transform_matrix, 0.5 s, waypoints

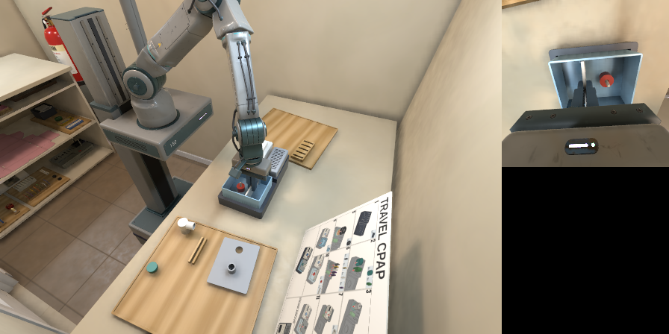R 517 -109 68, 0 1 -100, -100 -1 0, 3. Base. Camera 749 -572 679, -32 63 -71, 90 43 -2
matrix: 0.011 -1.000 -0.001 0.517 -1.000 -0.011 0.005 -0.109 -0.005 0.001 -1.000 0.068; gripper: 0.003
base: 0.000 0.000 0.000

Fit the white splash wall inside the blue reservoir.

matrix: 0.010 -1.000 -0.005 0.517 -1.000 -0.011 0.011 -0.109 -0.011 0.005 -1.000 0.062; gripper: 0.014
